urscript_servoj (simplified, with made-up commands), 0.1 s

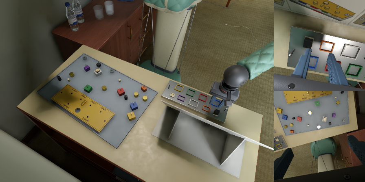R joints 115 35 -93 100 -68 97 -114, 736 -80 1365, 0 0 -100, 0 -100 0, 110. L joints 95 83 -116 115 81 -70 37, 596 556 920, 1 0 -100, 7 -100 0, 33. Torso joints 759. Camera 1184 458 1660, -49 -30 -82, -53 85 1
right: servoj([2.0071, 0.6087, -1.6305, 1.7483, -1.1892, 1.6912, -1.9893])
right: rq_move(0)
left: servoj([1.6639, 1.4516, -2.0220, 1.9988, 1.4145, -1.2269, 0.6414])
left: rq_move(179)
set_torso([0.759])

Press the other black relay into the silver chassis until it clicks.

right: servoj([2.0049, 0.6098, -1.6317, 1.7514, -1.1915, 1.6884, -1.9880])
left: servoj([1.6744, 1.4128, -2.0306, 2.0355, 1.4080, -1.2320, 0.7077])
set_torso([0.762])
